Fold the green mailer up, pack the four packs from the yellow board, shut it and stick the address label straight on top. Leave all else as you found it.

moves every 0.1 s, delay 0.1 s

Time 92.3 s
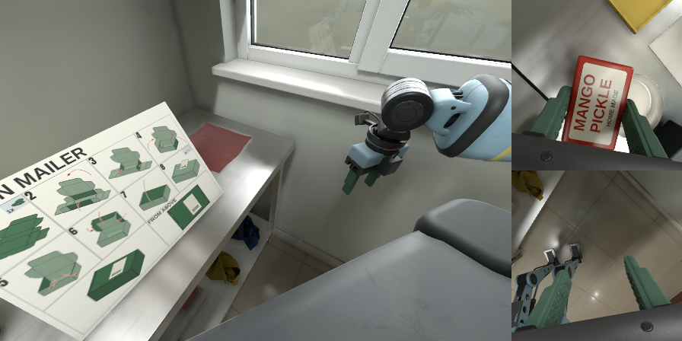C545 R563594328499600499593501537060e630542291 L357591255497595532600500509055e368545161 E478545

L515501453500482499500e530510458
L512500453499483499500e532508461
L505499453498483499500e533507464
L498500452497483498500e533506468
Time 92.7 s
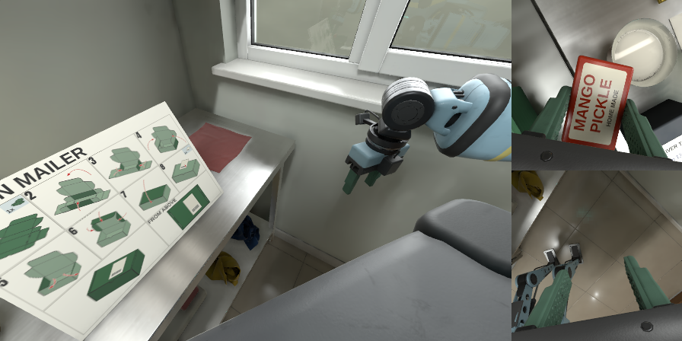C545 R563594328499600500593501537060e630542291 L363591234489595530594500535055e381550142 E478545

L490499451496483497500e531504473
L484497451496483496500e528501478
L478498452495484496500e522499484
L475497453495484496500e516497490
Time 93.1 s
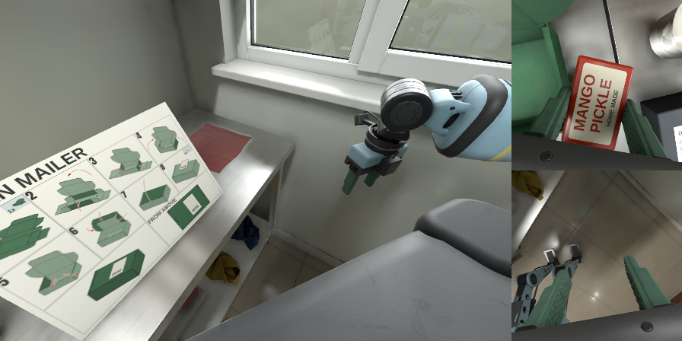C545 R562594329499600499593501537060e630542291 L358590211486597521579498561055e397552129 E478545

L474496453495484496500e512496493
L474496453495484496500e510495494
L474496453495484496500e507493495
L476497456495485496500e504493497
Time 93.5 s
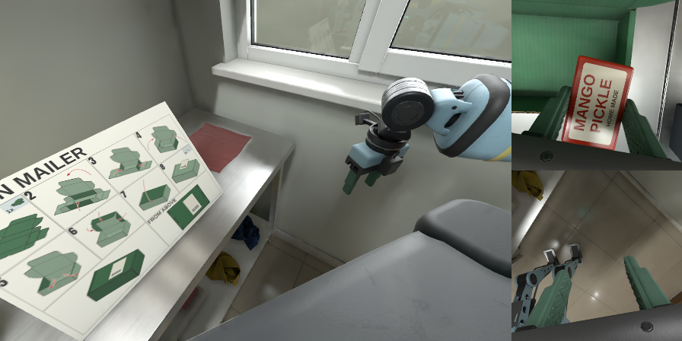C545 R563594328499600499593501537060e630542291 L349589192489599512565498576055e402550126 E478545

L485498473497491498500
hold
hold
L500499501
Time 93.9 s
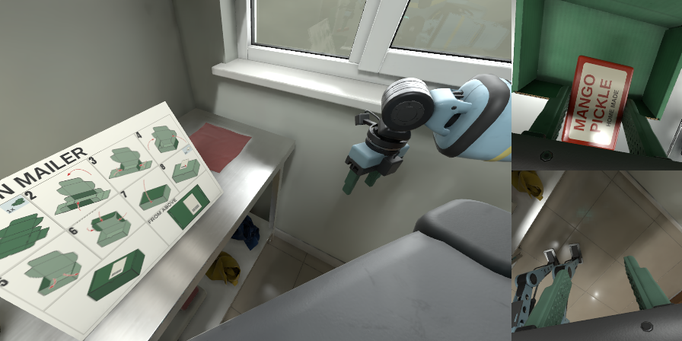C545 R563594328499600499593501537060e630542291 L342588180491599506553499585055e403548126 E478545

L497502500500500501500
L483511498503500505500
L468521496506500510500
L464528495507500512500e503519500
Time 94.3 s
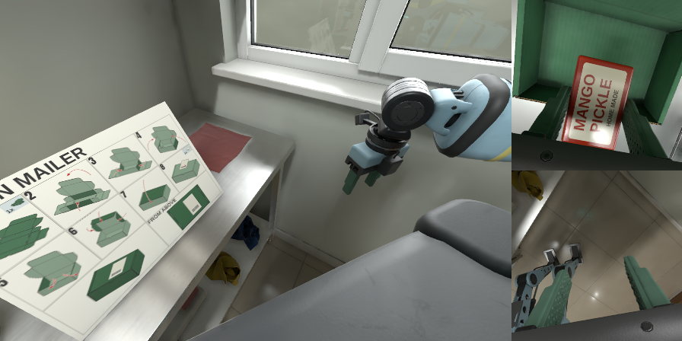C545 R563594328499600499593501537060e630542291 L339590180488599508553500585055e403549125 E478545

L469530496507500511500
L481533498504500507500
L493536500
L499536500e502512501
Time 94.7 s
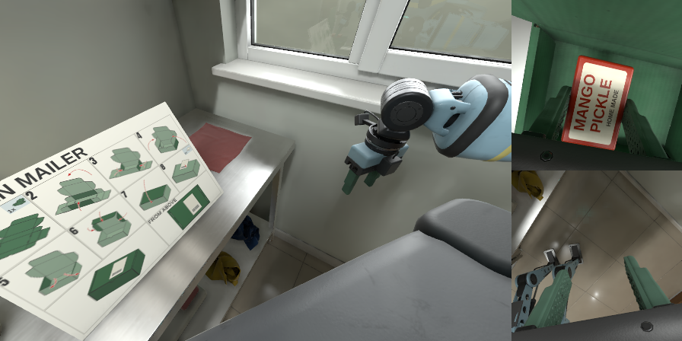C545 R562594329499600499593501537060e630542291 L326605179474595516553500585055e404557126 E478545

L500533500
L500526500
L501517500
L501508500
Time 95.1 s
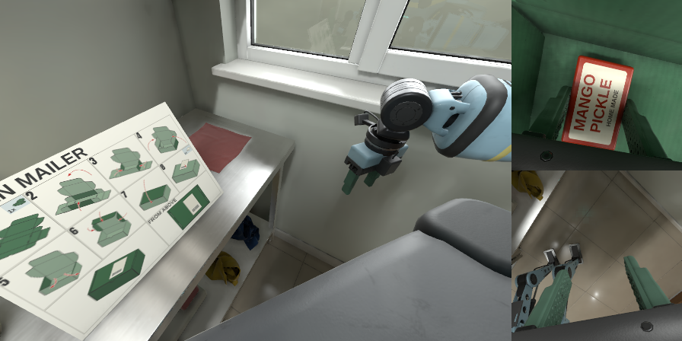C545 R562594329499600499593501537060e630542291 L326618179474595516553500585055e404560127 E478545

hold
L500501500500500500500
hold
L500501500500500500514
L500501500500500500512
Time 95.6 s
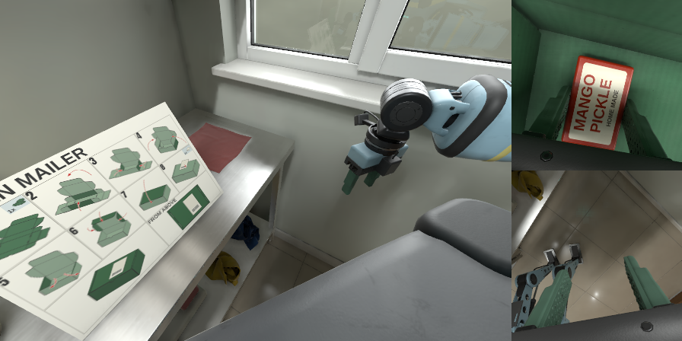C545 R562594329499600499593501537060e630542291 L326620179474595517553500585055e404561127 E478545

hold
hold
L500496500
L500477500e500495499
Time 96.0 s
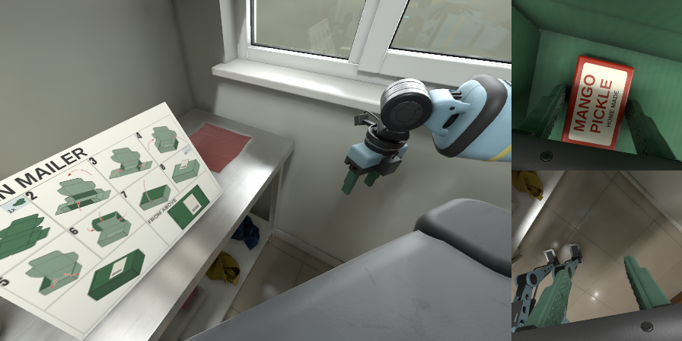C545 R562594329499600499593501537060e630542291 L326620179474595517553500585067e404561127 E478545

L500457501500500500509e500490498
L503449503e499486498
L508452509500502500500e498487499
L518469522500507500500e498493500
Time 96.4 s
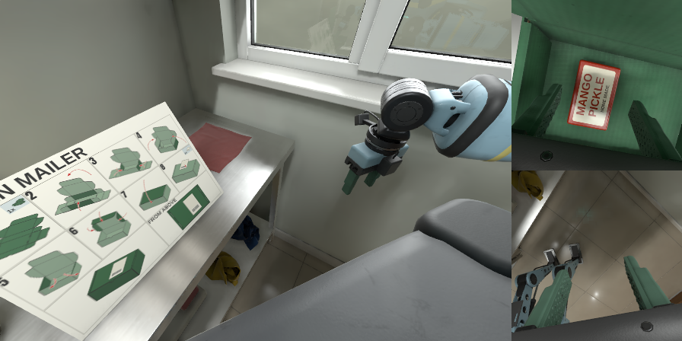C545 R563594329499600499593501537060e630542291 L326604179474595517553500585076e404557126 E478545

L529485535500512500500e498498501
L534493541500514499500e496498502
L535496542500514499500e494499503
L535496542500514500500e491500505
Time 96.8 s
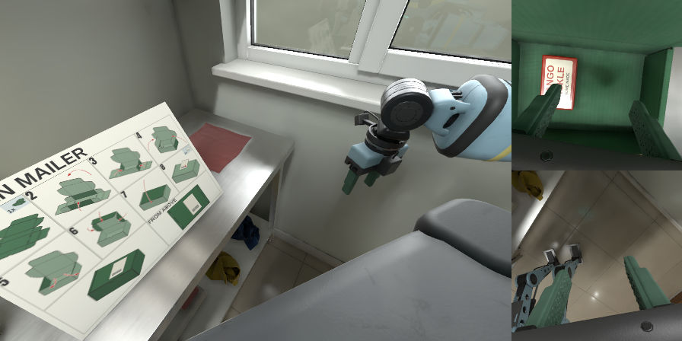C545 R562594329499600499593501537060e630542291 L337595192476595520565500576076e403555126 E478545

L536496541500514500500e488499507
L535496541500514499500e484498509
L534496542501513499500e480497513
L529496546501514500500e473496519
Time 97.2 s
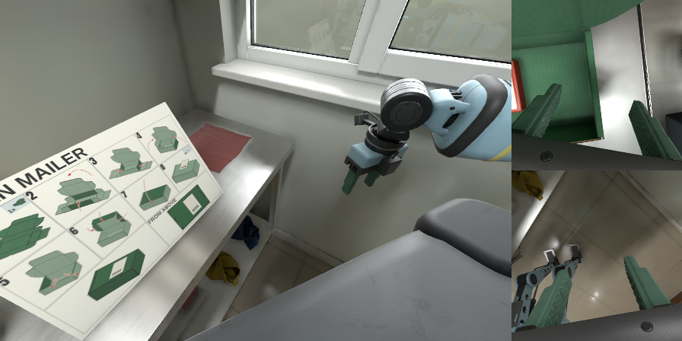C545 R562594329499600499593501537060e630542291 L355593213482595525581500559076e396554131 E478545

L522496548500515500500e465494528
L512497548500517499500e463493532
L503497547501518499500e465492535
L494498547501518500500e467491537
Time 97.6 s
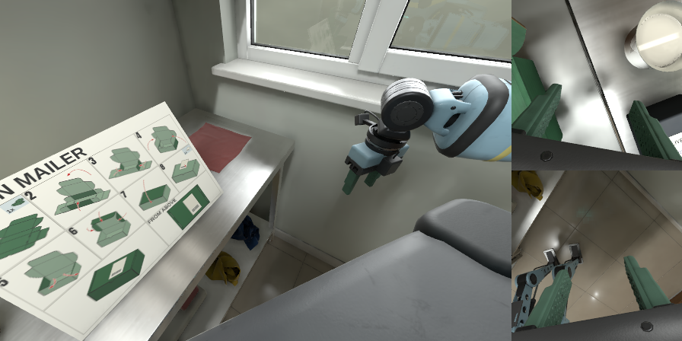C545 R563594328499600499593501537060e630542291 L363591230487595528591500541076e384551140 E478545

L487499548500518500500e468489541
L484499548500519500500e471490544
L484499549500519500500
L487500546501518500500
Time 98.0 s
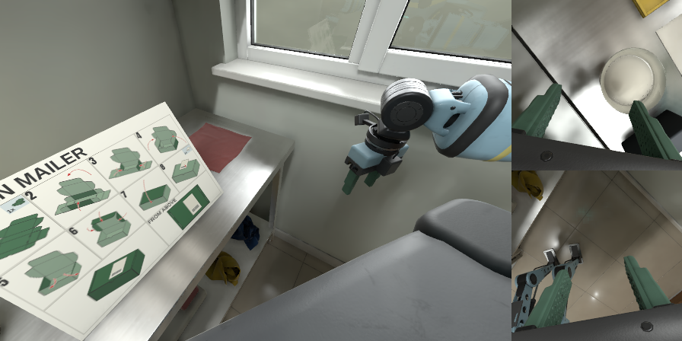C545 R563594328499600499593501537060e630542291 L358591254497595531599500510076e368546163 E478545

L490501544501518501500
L493502541501518501500
L495502539500518500500
L495503538500518500500
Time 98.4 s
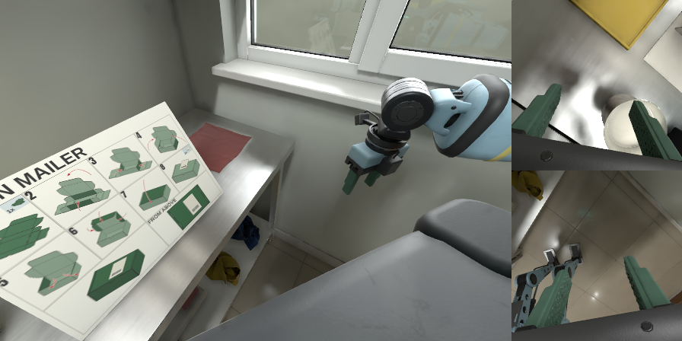C545 R563594328499600499593501537060e630542291 L354591273506595531598500483076e361543182 E478545

L496503539501518500500e494493542
L495504539502517500500
L492504541503514500500
L489506545505509498500
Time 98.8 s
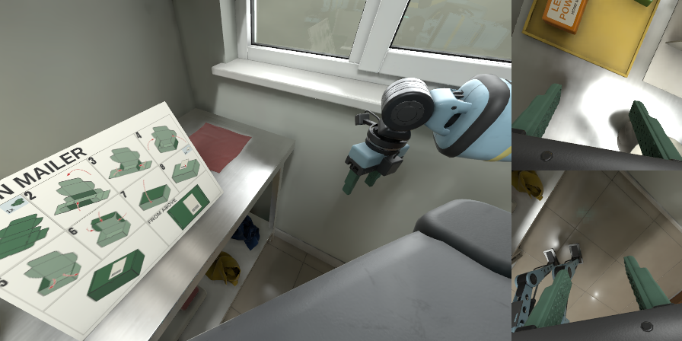C545 R563594328499600499593501537060e630542291 L352593290514595529590500457076e360541200 E478545

L486506550508505496500
L483507551509503496500
L483506548509502496500
L489504529506501497500
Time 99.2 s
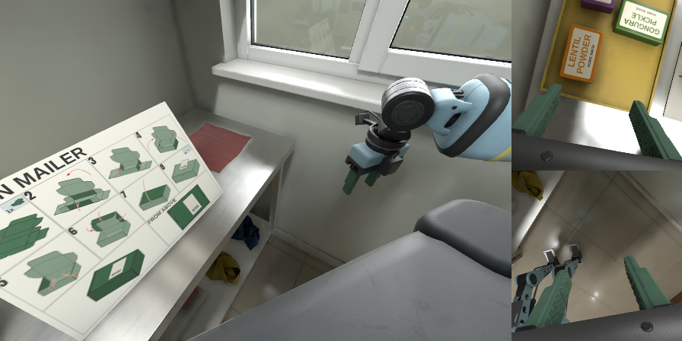C545 R563594328499600499593501537060e630542291 L347595309521591536587500450076e362543216 E478545

L496502509
L499499500
hold
L500503501
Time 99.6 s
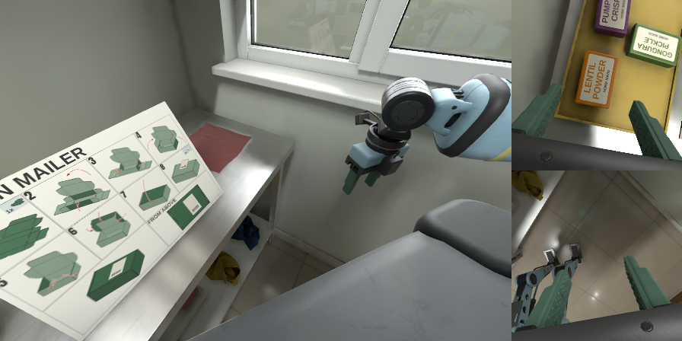C545 R563594328499600499593501537060e630542291 L344596316524588541586500449076e364545224 E478545

L502518506e503503504
L506533510
L508538513
L508536514
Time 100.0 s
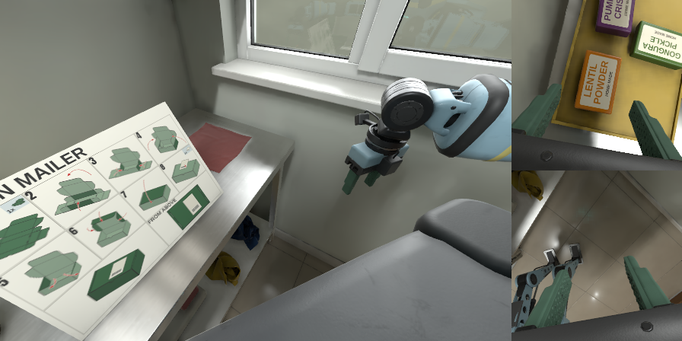C545 R562594329499600499593501537060e630542291 L346606319524588541586500449076e366550229 E478545

L507528513
L506522510
L503512505
hold
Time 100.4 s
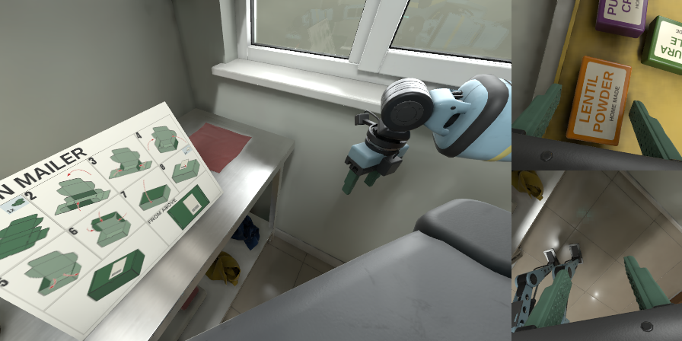C545 R563594328499600499593501537060e630542291 L348616324524588541586500449076e368554233 E478545

L500501500
L500501500500500500472
hold
hold
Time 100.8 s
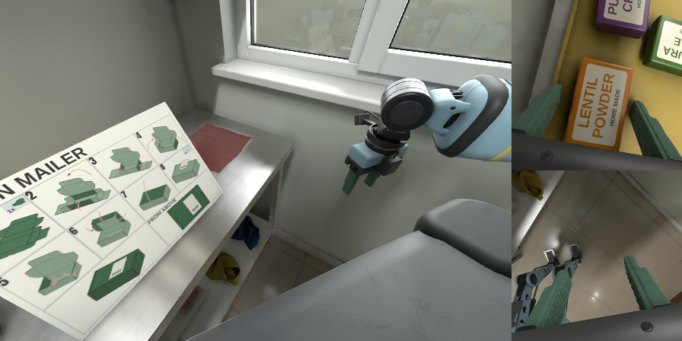C545 R562594329499600499593501537060e630542291 L348617324524588541586500450064e368555233 E478545

hold
L500496500
L498481498
L496464495500500500492e494480490
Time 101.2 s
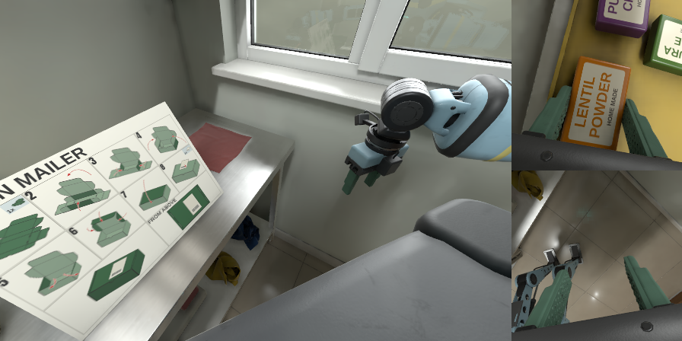C545 R563594328499600499593501537060e630542291 L349617324524588541586500449055e368555233 E478545

L493458487
L491463482
L493478487
L497493496
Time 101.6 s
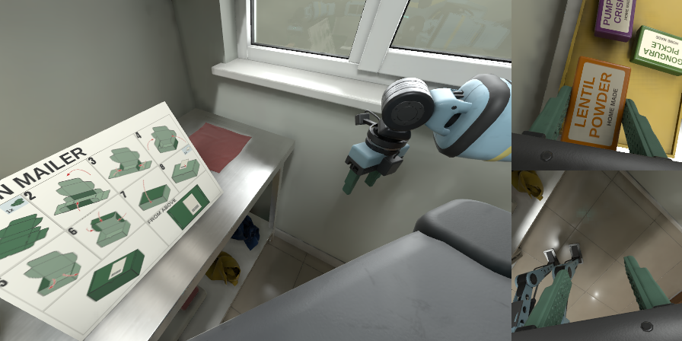C545 R563594328499600499593501537060e630542291 L346601319524588541586500450055e365547227 E478545

hold
hold
hold
hold
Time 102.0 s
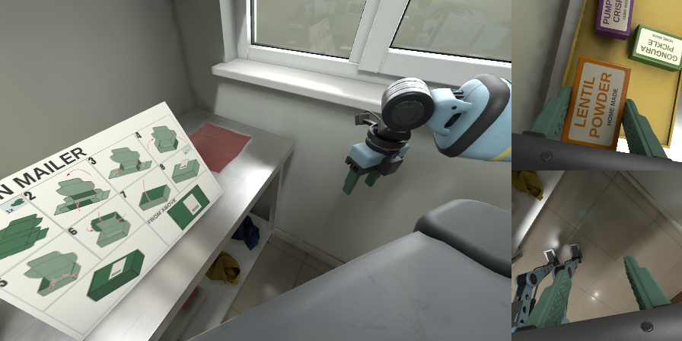C545 R563594328499600499593501537060e630542291 L345599318524588541586500449055e365546226 E478545

hold
L506495478497499502500
L512489457493498504500
L514485446492497505500
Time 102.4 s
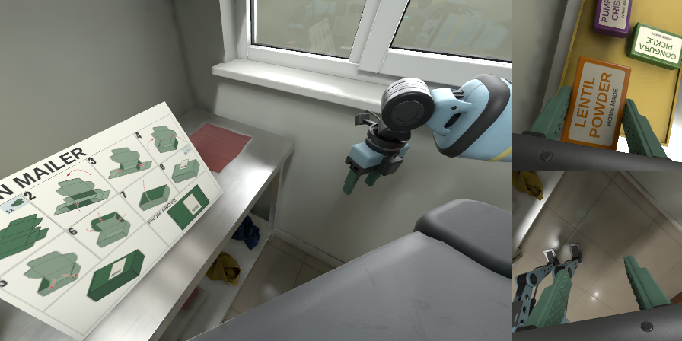C545 R563594328499600499593501537060e630542290 L346599315523589539587500450055e363545221 E478545

L515487446491497504500e494489452
L512490449493493502500e497491453
L509492453495488501500
L506495456497485501500
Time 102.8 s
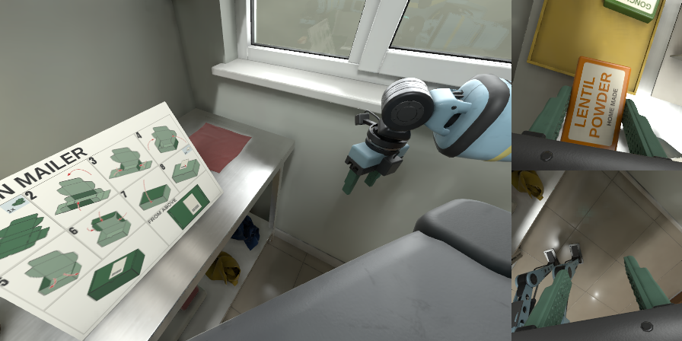C545 R562594329499600499593501537060e630542291 L352593290513594530591501458055e360541195 E478545

L504495458499482500500
L504495459500481499500
L505496459499481499500
L507498458499481500500
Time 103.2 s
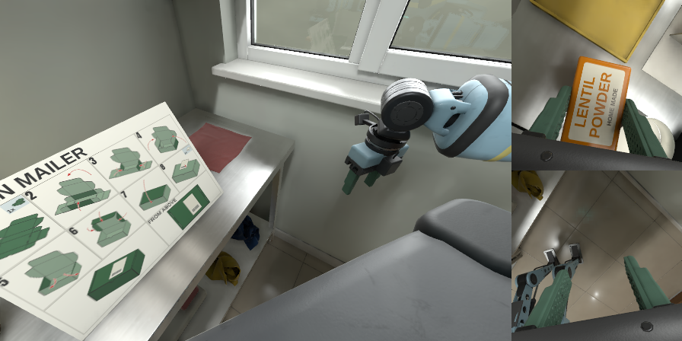C545 R563594329499600499593501537060e630542291 L354591274506595531598500480055e362543181 E478545

L509499456500481500500
L512499453500481500500
L515500450499481500500e524512453
L517500450499481499500e528514454
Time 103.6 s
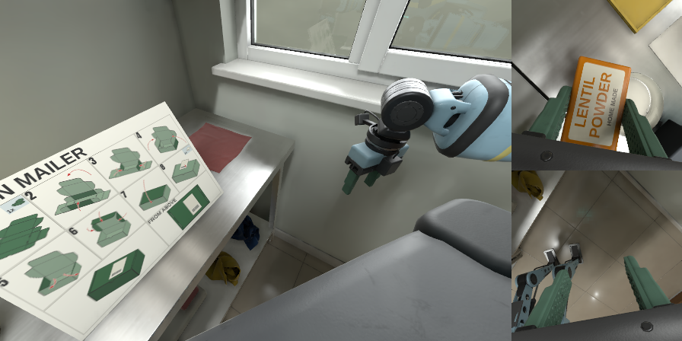C545 R563594329499600499593501537060e630542291 L358591252495595531599500513055e372548156 E478545

L516500450500481499500e533513455
L510500450499481499500e535511458
L503500450498482499500e535509464
L494499449497482497500e534507469
